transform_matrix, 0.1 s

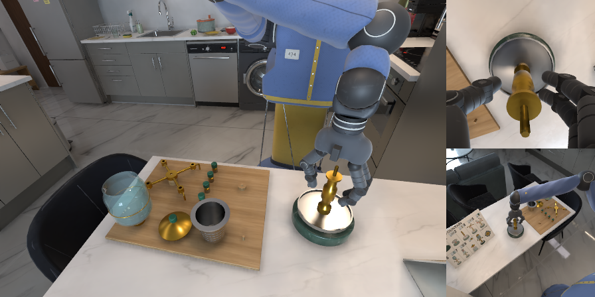R 804 165 914, 0 0 -100, 29 96 0, 59, tips 0 -41 177, 15 41 178, -15 40 178. Base. Camera 1258 102 1343, -72 -36 -59, -40 92 -7
matrix: -0.957 0.291 0.004 0.804 0.291 0.957 0.001 0.165 -0.003 0.002 -1.000 0.914; gripper: 0.059; thumb: 0.000 -0.041 0.177; index: 0.015 0.041 0.178; middle: -0.015 0.040 0.178
base: 0.000 0.000 0.000

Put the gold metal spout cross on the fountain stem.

gripper: 0.062; thumb: 0.000 -0.043 0.177; index: 0.015 0.042 0.178; middle: -0.015 0.042 0.178
